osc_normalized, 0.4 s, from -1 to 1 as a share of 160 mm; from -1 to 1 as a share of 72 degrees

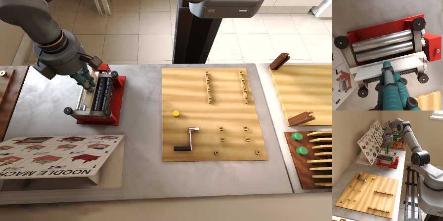R 469 -487 144, 0 -1 -100, -90 -43 1, 12. Base. Camera 763 -239 632, -37 3 -93, 3 100 2

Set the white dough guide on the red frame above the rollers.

[-0.003, -0.002, -0.034, 0.000, 0.000, 0.000, 0.90, 0.000, 0.000, 0.000]
